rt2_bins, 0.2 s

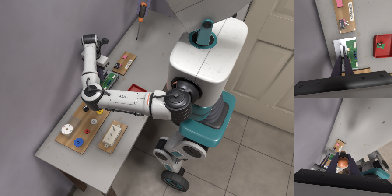R 481 -291 1009, -4 54 -84, -91 -37 -19, 33. L 534 84 845, 0 0 -100, -100 1 0, 10. Base. Camera -59 656 1887, 25 -47 -85, -88 -47 -1

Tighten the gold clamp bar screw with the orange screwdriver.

0 128 128 128 128 128 128 254 128 128 124 128 128 128 255 128 128 128
